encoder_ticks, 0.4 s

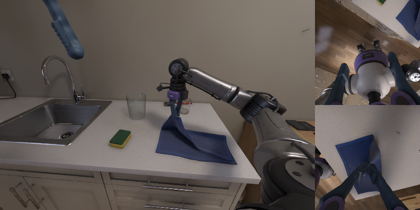R joints 76 72 -55 101 -91 112 18, 441 -448 130, 0 0 -100, 17 -99 0, 3. L joints 157 2 -105 72 -23 102 -112, 307 -32 416, 0 0 -100, 0 -100 0, 100. Torso joints 210. Camera 110 -59 421, 69 -58 -44, -64 -77 0
2915,2862,1420,3194,1016,3324,2254,3,3835,2071,848,2868,1785,3211,775,100,210

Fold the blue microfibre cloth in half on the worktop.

2893,2842,1384,3287,1028,3275,2454,1,3834,2071,848,2870,1785,3209,775,100,211
